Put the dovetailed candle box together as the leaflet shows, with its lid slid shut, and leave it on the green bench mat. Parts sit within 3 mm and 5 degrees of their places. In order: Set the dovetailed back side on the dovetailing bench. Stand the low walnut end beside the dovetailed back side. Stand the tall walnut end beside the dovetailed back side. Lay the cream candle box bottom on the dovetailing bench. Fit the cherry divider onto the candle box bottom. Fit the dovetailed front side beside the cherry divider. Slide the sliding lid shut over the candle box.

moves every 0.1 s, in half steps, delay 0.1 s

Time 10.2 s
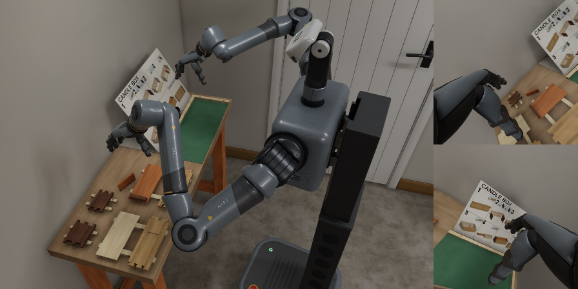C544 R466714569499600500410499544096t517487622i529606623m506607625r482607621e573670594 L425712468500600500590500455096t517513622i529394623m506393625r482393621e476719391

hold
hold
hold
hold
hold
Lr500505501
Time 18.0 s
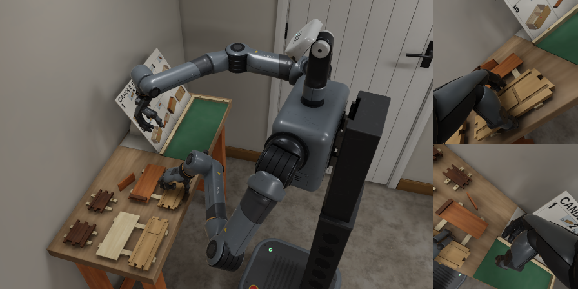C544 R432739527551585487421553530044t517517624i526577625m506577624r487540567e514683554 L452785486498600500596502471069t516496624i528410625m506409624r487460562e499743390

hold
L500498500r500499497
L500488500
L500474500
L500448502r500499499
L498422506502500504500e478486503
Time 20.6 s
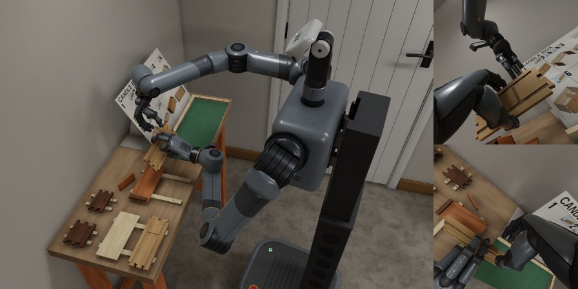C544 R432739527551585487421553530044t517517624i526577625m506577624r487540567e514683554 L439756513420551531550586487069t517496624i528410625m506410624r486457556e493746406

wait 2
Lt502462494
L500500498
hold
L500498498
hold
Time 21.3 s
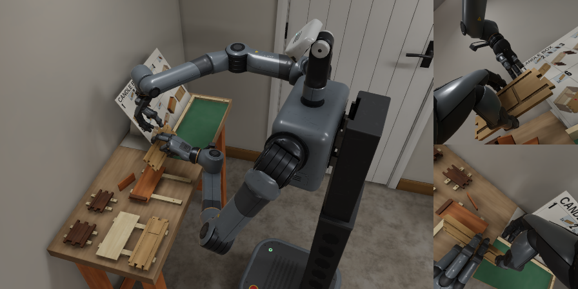C544 R432739527551585487421553530044t517517624i526577625m506577624r487540567e514683554 L439756513420552531550586487069t516496624i528410625m506410624r486457556e493746405

hold
R506506498t500502500i500498500m500499500 L500500500
R512514494t500506500i500495500m500495500
R522528491502502498500
R528538489504502498500t500505500i500495500m500495500e513504520
R528540491t500504500i500495500m500495500e511508520
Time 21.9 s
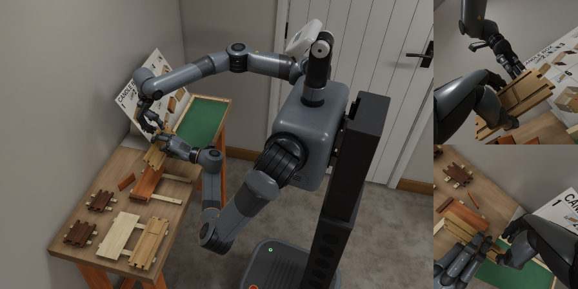C544 R435744526552585487421553532034t517522624i526573625m506572624r487540567e516685558 L439756513420552531550585487069t516496624i528410625m506410624r486457556e493746405

R524534491t500504500i500495500m500495500
R520528493t500504500i500495500m500495500
R512520498t500504500i500495500m500495500
R506510498t500504500i500495500m500495500
Rt500505500i500495500m500495500
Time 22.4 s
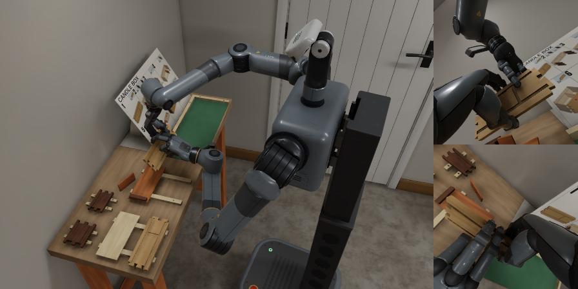C544 R440752524552585488421553532021t517528624i525565625m506565624r487540567e517688561 L439756513420552531550585487069t516496624i528410625m506410624r486457556e493746405

Rt499505500i500495500m500495500
Rt499505500i500495500m500495500 Lt505462495
Rt500505500i499495500m500495500
Rt500506500i499494500m500499500
Rt502513495i500494497m500495497r500500499
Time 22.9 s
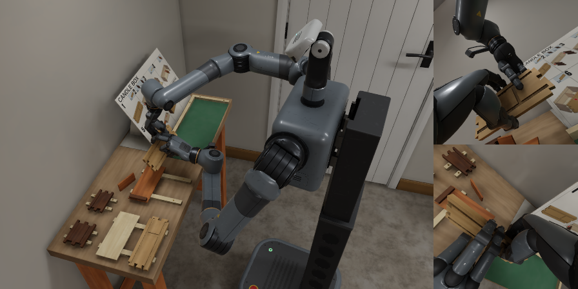C544 R440752524552585488421553532008t516534624i524558625m506558625r487540567e517688561 L439756513420552531550585487069t516496624i527410625m506410624r486457556e493746405

Rt503526489i499488494m500489494r500500497
Rt505535482i499482491m500484491
Rt505533483r500500497
Rt505533483m500484491r500500497 L502500500500498500500
Rm500484492r500500497
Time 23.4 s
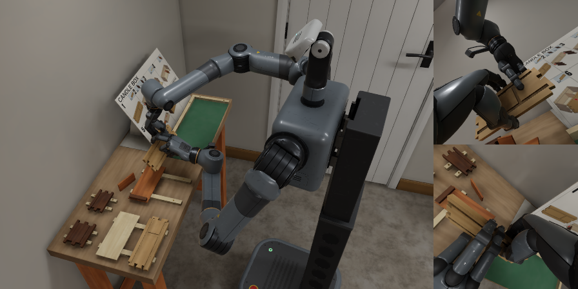C544 R440752524552585488421553532005t516537623i524558624m506558624r487540563e517688561 L439756513420552531550586487069t516496624i527410625m506410624r486457556e493746405

Rr500500497
hold
Rr500501497 Lt503471497i499514500m500514498
Lt501490500i500505500m500505499
Lt500501500i500499500m500499500
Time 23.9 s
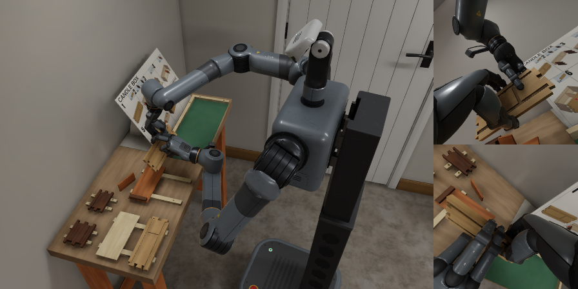C544 R440752524552585488421552532005t516537623i524558624m506558624r487541558e517688561 L439756513420552530550585488070t517496624i528410625m506410624r486457556e493746406

Rr500501499 Lt500501500i500499500m500499500
Lt500501500i500498500m500498500
Lt500501500i500498500m500498500
Lt500505500i500495500m500495500r500501502
Lt500510500i501493501m500490500r500501505
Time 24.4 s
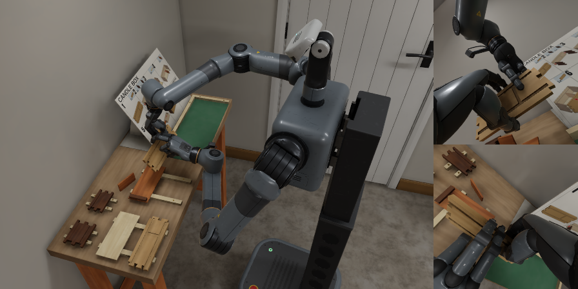C544 R440752524552585488421553532005t516537623i524558624m506558624r487542557e517688561 L439756513420552530550586488077t517500623i528407625m506407624r486457556e493746406

Lt500507500i501493500m500493500r500501505
Lm500496500r500501505
Lr500501505
Lr500501504
Lr500501503
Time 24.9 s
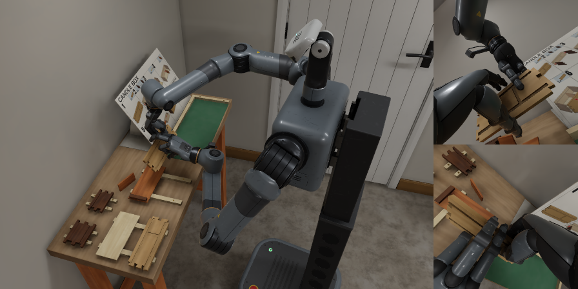C544 R440752524552585488421553532005t516537623i524558624m506558624r487542557e517688561 L439756513420552530550586488093t516508623i529399625m506399625r487459564e493746406

hold
L502498500
L510492496e496494494
R502500502 L522486489
R504502514500500504500 L535474477500500496500
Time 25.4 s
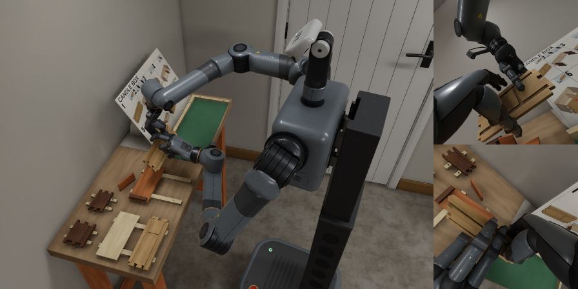C544 R440752524552585488421553532005t516537623i524558624m506558624r487542557e517688561 L440755512420552530550586488093t516508623i529399625m506399625r487460566e493746405

R509504528502498510500 L537466465498500492500
R518508554505498520500 L497480458493500482500
R524514577505496526500 L447504457489500472500e489472458
R527518595505496530500 L419516458487500466500e479466463
R529522601505496532500 L411520458487500466500e477464469
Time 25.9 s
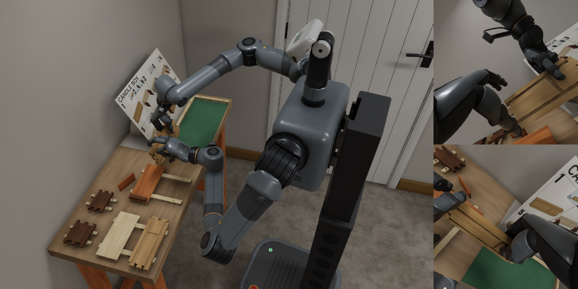C544 R444755541534594493412535532005t516537623i524558624m506558624r487542557e531688577 L435753501432569526567572482093t516508623i529399625m506399625r487460566e492740394

R531520599505496534500t506532484i498481492r500501499 L411522458487500466500e475462477
R531520597505494534500 L411520458487500466500e472460483
R529530591505496532500 L413520458487500468500e468458489
R522544583503498528500 L411520456487500468500
R510558566501498524500 L409522457487498466500
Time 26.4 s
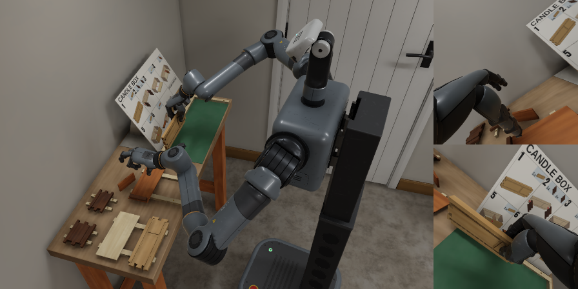C544 R450763567505600498404505529005t517537623i524558625m506557624r486543556e555692591 L412759489457589517585546474093t516508623i529399625m506399625r487460566e484729389

R501564550499498518500 L409526457487498466500
R499554528496498512500 L409526457487500466500
R498536512 L411524458487500466500
R500516504 L417520460487500468500
R500504502500500502500 L429518468489500472500
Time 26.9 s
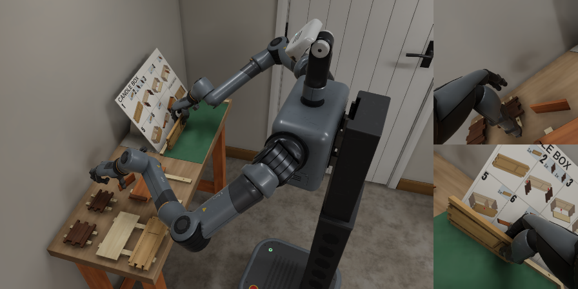C544 R450776574495600497404496528005t517537623i524558625m506557624r486543556e559700592 L388766477487599505595514471093t516508623i529399625m506399625r487460566e474719396

Re502492502 L449514477493500480500
L470508487496500488500e483482524
L486502492498500494500
hold
hold
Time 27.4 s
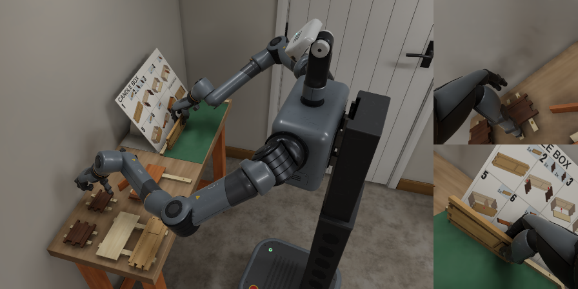C544 R450776575495600497404496528005t517537623i524558625m506557624r486543556e559699592 L380768473498600501595502470093t516508623i529399625m506399625r487460566e469715402

hold
hold
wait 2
R500496498
hold
hold
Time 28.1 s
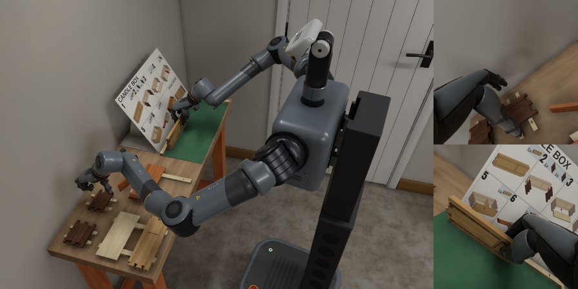C544 R450775574495600497404496528005t517537623i524558625m506557624r486543556e559699592 L380768473498600501595502470093t516508623i529399625m506399625r487460566e469715402

hold
R496500498 L500510498t500495500i499505500m500505500
R492500498502498498500 L500522498
R490502498502496498500 L502538498t500495500i500505500m500505500
R492504498 L500550498t500496500i500505500m500505500
L500550498i500501500m500501500
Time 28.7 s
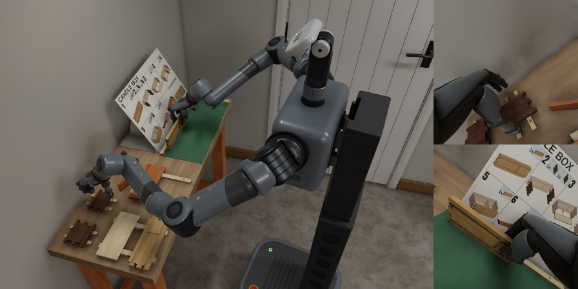C544 R448776574496600498404496526005t517537623i524558625m506557624r486543556e557699591 L380775473498600501595502470081t517502624i528405625m506404625r487460566e470718403

L502542498500500502500t500490501i500504501m500504500r500500499
R500498500 L502532500t500498500i500502500m500502500r500500501
L500522500t500493500i500504500m500504500r500499500
L500510500t501483499i499509500m500509499r500500498
Lt500502500i500499500m500501500r500500501
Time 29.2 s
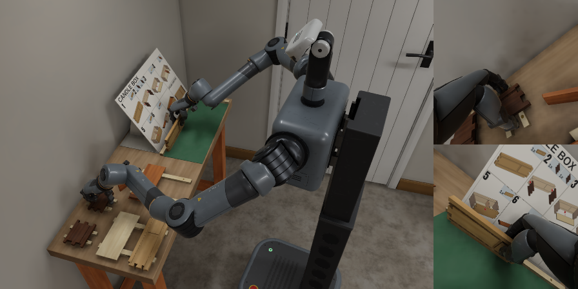C544 R448776574496600498404496526005t517537623i524558625m506557624r486543556e557699591 L380784473497600501595503470068t517494624i528410625m506409625r487460566e471721405

Lm500497500r500500501
Lt500511499i500496499
hold
L500504500
Li500498500
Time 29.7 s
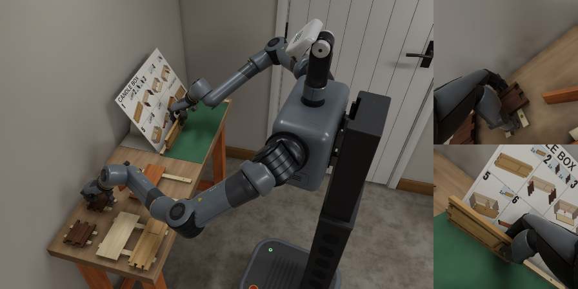C544 R448776574496600498404496526005t517537623i524558625m506557624r486543556e557699591 L380784473497600501595503470073t517498623i528409624m506408624r487460567e471721405

hold
Rt505530486m500485493 Lt500495500i500504500m500503500
R498500502t505527489i499483493m500487494 Lt500492500i499506500m500505500
R494500502t504524489i499484493m500488494 Li499507500m500505500
R492500500t504523491i499485494m500489495 Lt500494500i499507500m500505500
R492498500t504522491i499486494m500490495 Lt500495500i499507500m500505500
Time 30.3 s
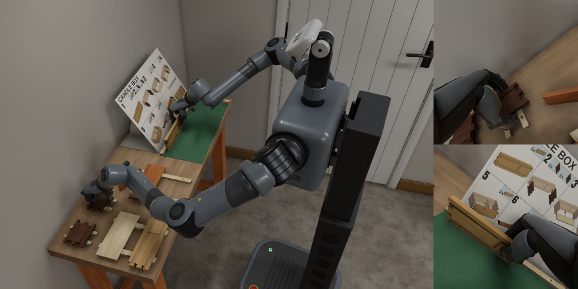C544 R447776574496600498404496526005t517536623i524558625m506557624r486543556e556699591 L380784473497600501595503470061t517491623i527412624m506414624r487460567e471721405

R492498502t503521492m500490496 Lt500495500i499507500m500505500
R492500502i499487495m500491496 Lt500500501i499507500m500500501
Rt503521492 L502504496500500498500m500499500
Rt503520492 Lt500495500i500503501m500502500
Ri499488495 Lt501486499i500505501m500507499r500500497
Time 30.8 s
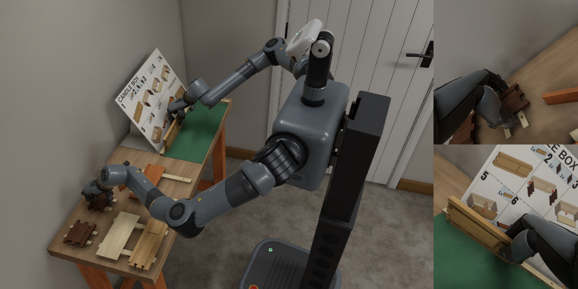C544 R446776575496600498404496526006t517536623i524558625m506557624r486543556e555699590 L380784473497600502595503470057t517490624i527416624m506416625r487460567e471721405

Rt503520493 Lt501478497i499509500m500510498
Lt501478497i499511499m500510498r500500497
Lt501478497i499512499m500511498r500500497
Lr500500497
L502504500t502479497r500500497
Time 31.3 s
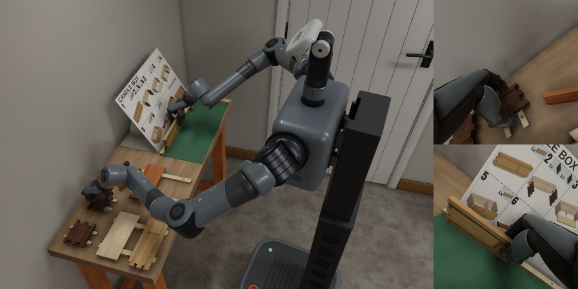C544 R446776575496600498404496526006t517535624i524557624m506557624r486543556e555699590 L380783473497600502595503470054t516487624i527416625m506417625r487459562e472721405

Lr500500497
hold
Lr500499497
hold
hold
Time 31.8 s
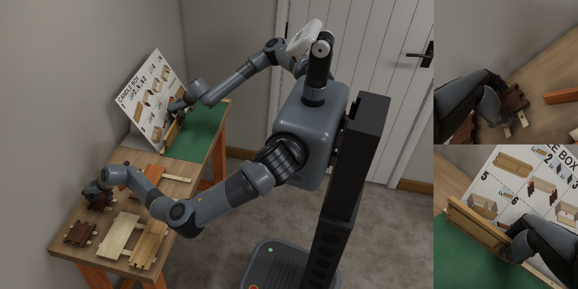C544 R446776575496600498404496526006t517535624i524557624m506557624r486543556e555699590 L380783473497600502595503470054t516487624i527416625m506417625r487459557e472721405

R498500500 Lt503478497r500499499
hold
hold
Rt502515495i499491497m500494498 L500494500
Rt501505499i500497499m500498499 L502478500
Rt500499500i500501500m500501500 L502450500
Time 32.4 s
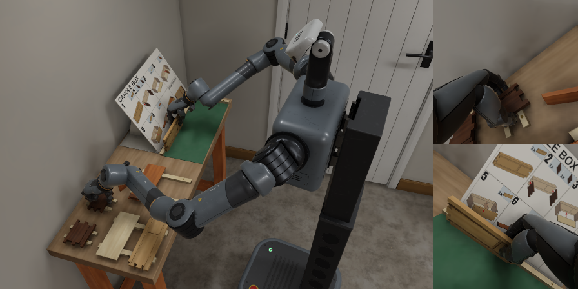C544 R445776575496600498404496526006t517535624i524558625m506557624r486543556e555699590 L380783473498600501595503470054t517487624i527416625m506417625r486458557e471721404

Rt500499500i500501500m500501500 L506430504500504498500
Rt500499500i500502500m500502500 L522424513498512492500e487460480
Rt500498500i500502500m500502500 L541432523496518486500
R502488502t500495500i501505500m500506500r500499502 L553456529495524482500
R500472500t500490499i501511500m500511500r500499505 L557478532497528480500
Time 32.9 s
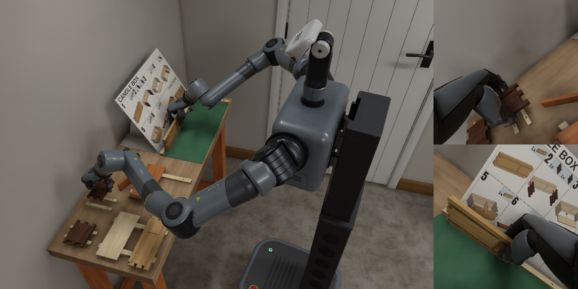C544 R445776575496600498404496526012t516531624i525560625m506560624r486543556e555699591 L387765476504600500592496461054t517487624i527416625m506417625r486458557e469712400

R500448498t500486499i501515500m500515500r500499505 L559488534497528478500
R502428494t500489500i501512500m500512500r500499505 L559492532495526478500
R507422472502504508500r500499505 L559492532495528480500
R516432446507508518500r500499504 L561492534495528480500
R524456421509512524500i500501500r500499503 L561492534495526480500
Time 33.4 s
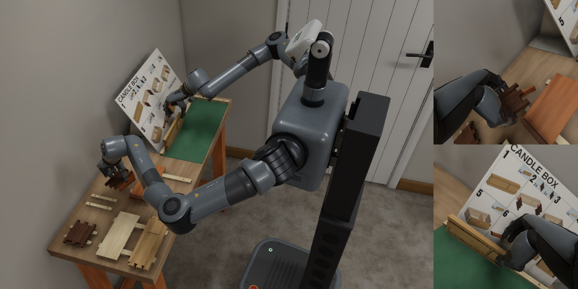C544 R446761572493600498404494527042t516517624i526576625m506576624r487541563e558693592 L402763484521598493578480441054t517487624i527416625m506417625r486458557e467710402

R525478407509514528500e508534498 L561492534495526478500
R525488401507514532500e498544492 L559494534497528478500
R525490399507514532500e488554486 L557496532497528480500
R525490399509514532500e473558479 L557494532495528480500
R525488397509514532500 L559492534495526480500
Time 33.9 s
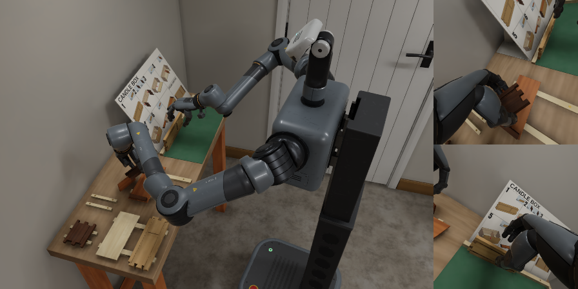C544 R452753549467594508413467537044t516517624i526577625m506577624r487540566e560702592 L419761493535592483555464424054t517487624i527416625m506417625r486458557e465710408

R525488397509514532500 L561492534495526480500
R527490399509514532500 L561494534495528480500
R525490399509514532500e440562436 L559494534497528480500
R523490401509514530500e436556426 L559494534497526480500
R521490407509512528500e442550422 L555494530495524482500
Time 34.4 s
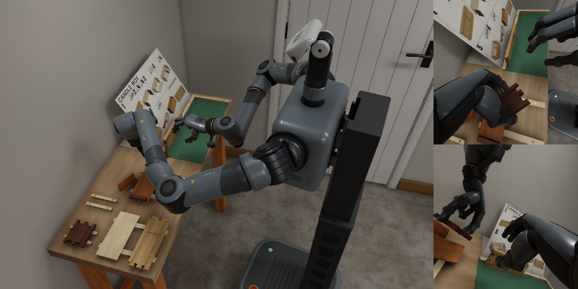C544 R459749519441577523436437544044t516517624i526577625m506577624r487540566e543722575 L438759503546582467523453415054t517487624i527416625m506417625r486458557e464710421

R520492417509512526500e460552423 L549494527496522484500
R516494442505508518500e480544439 L535496519498514488500
R511496464502504510500e495532460 L522498513500508492500
R504498484 L510500506500504496500
R500500496500500502500
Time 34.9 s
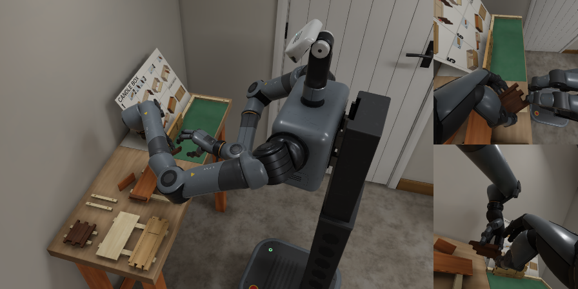C544 R463747503431564532452425545044t516517624i526577625m506577624r487540566e537732561 L448758508550576458504449414054t517487624i527416625m506417625r486458557e464711428

hold
hold
hold
R496504502t500506500i500495500m500495500
R488510506498500500500e512512498
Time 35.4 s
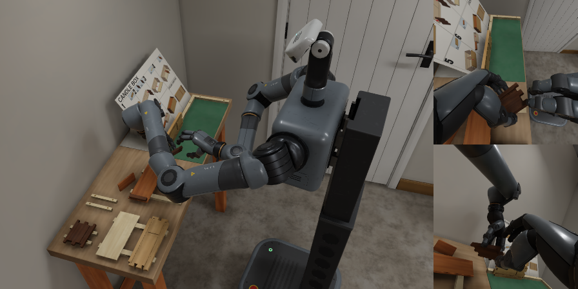C544 R462747503430564532452425545042t516518624i526576625m506576624r487540566e538732561 L448758508550576458504449414054t517487624i527416625m506417625r486458557e464711428

R476520511498500502500t500505500i500495500m500495500e520522495
R466528513498498502500t500505500i500495500m500495500
R464530515498498502500t500505500i500495500m500495500
R468528515t500505500i500495500m500495500
R478522511t500505500i500495500m500495500
